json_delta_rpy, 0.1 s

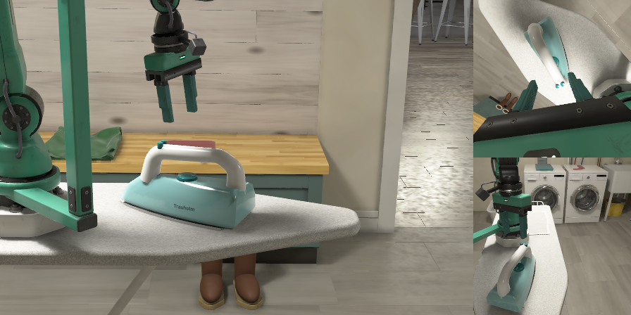R 243 -179 1095, 10 -8 -99, -99 -13 -9, 61. Camera -750 -1281 1475, 69 66 -30, 69 -72 2

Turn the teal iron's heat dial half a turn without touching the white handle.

{"arm": {"position": {"x": -9.6, "y": 6.7, "z": 10.1}, "rotation": {"roll": -1.6, "pitch": -1.7, "yaw": 0.0}, "grip": 0.68}}
